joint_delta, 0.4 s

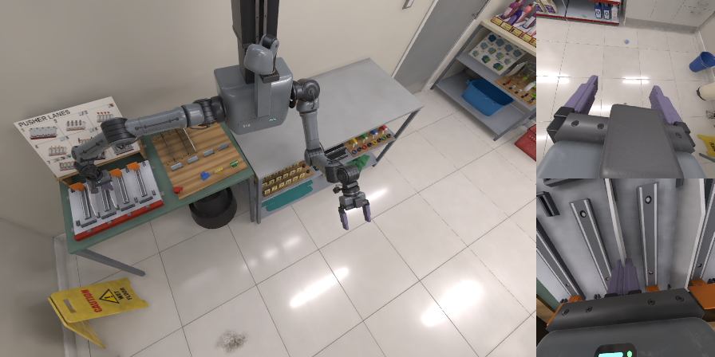R joints -44 110 -79 68 40 32 -70, 30 -824 916, 0 0 -100, 15 -99 0, 3. L joints 33 2 -9 105 21 -86 -11, 674 219 1147, 78 0 -62, 0 -100 0, 94. Torso joints 457. Base. Camera 851 -274 2075, -46 20 -87, 34 94 4

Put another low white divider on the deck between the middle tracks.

R498500502500497502500521
